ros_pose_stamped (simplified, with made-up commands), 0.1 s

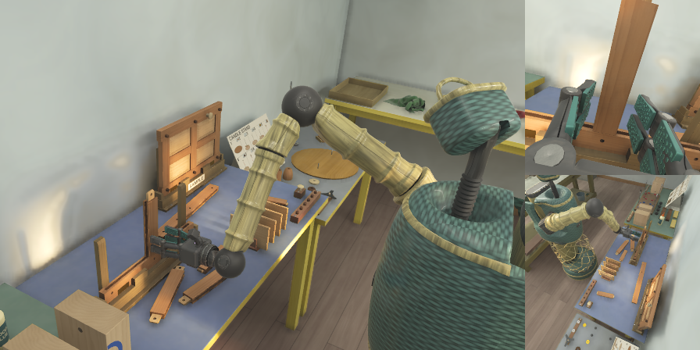R 804 128 158, 100 -1 -7, -1 -100 -5, 56. Base. Camera 88 1049 995, 36 -81 -46, -89 -45 8
pose: {position: {x: 0.8039, y: 0.1282, z: 0.1584}, orientation: {x: -0.730, y: 0.023, z: -0.683, w: 0.014}}
gripper: {position: 0.0558}
base: {forward: 0.0000, left: 0.0000, turn_left: 0.000}

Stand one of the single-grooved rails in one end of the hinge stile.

pose: {position: {x: 0.7943, y: 0.1300, z: 0.1560}, orientation: {x: -0.769, y: 0.064, z: -0.634, w: 0.046}}
base: {forward: 0.0001, left: 0.0000, turn_left: 0.000}
